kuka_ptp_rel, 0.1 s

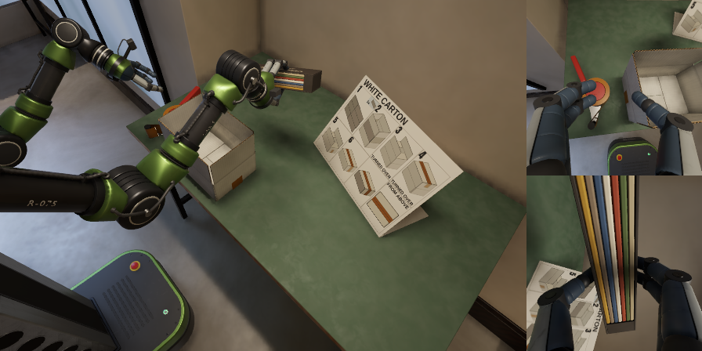R joints -6 28 89 0 -84 -19, 797 -115 328, 90 31 -31, 22 28 93, 42, tips 0 -30 145, 12 29 146, -12 29 146. L joints 12 -1 124 51 -95 72, 551 201 262, 66 -9 -74, -14 -99 0, 50, tips 0 34 145, 12 -33 146, -12 -33 147. Torso joints 689. Base. Camera 277 -612 855, 39 43 -81, 74 -67 0

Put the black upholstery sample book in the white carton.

R: PTP_REL {A1 -0.71, A2 -0.09, A3 0.27, A4 -0.84, A5 0.12, A6 -3.36}
R: GRIP(27.0)
L: GRIP(49.7)
